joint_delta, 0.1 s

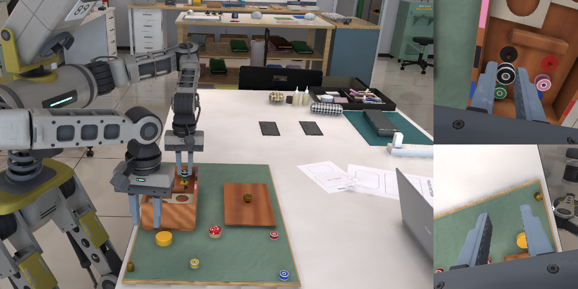R joints 113 36 -111 97 -73 81 -50, 459 -153 203, 0 0 -100, -96 -29 0, 34. L joints 105 56 -114 125 90 -76 2, 353 210 123, 0 0 -100, -91 -41 0, 20. Torso joints 357. Base. Camera 866 -744 693, -36 84 -41, 91 41 3

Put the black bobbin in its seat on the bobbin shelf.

L511492486503504510508494 B500500500
